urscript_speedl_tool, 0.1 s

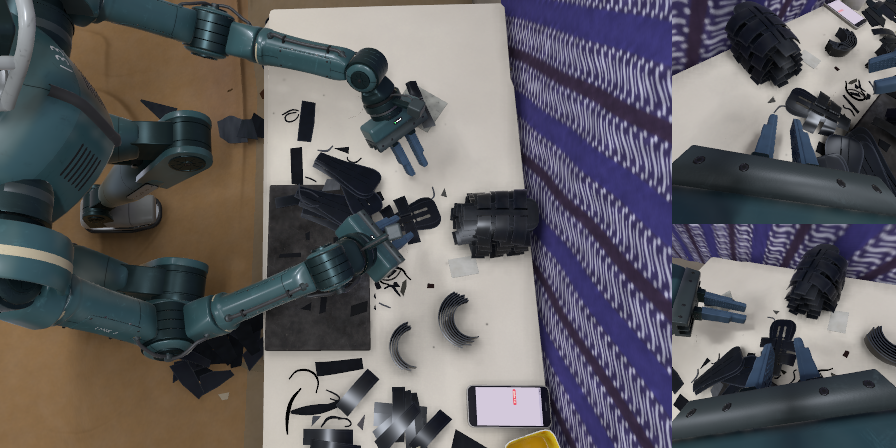R 84 1180 367, 56 66 49, 62 5 -78, 28. L 121 1217 507, 44 70 -56, -79 1 -61, 20. Camera 1279, -2 95 31, 100 2 0

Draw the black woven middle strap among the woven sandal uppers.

speedl(in_tool([0.000, 0.000, 0.000, 0.00, 0.00, 0.00]), a=5) # right
rq_move(189) # right
speedl(in_tool([0.101, 0.114, 0.083, 0.19, -0.06, -0.16]), a=5) # left
rq_move(209) # left
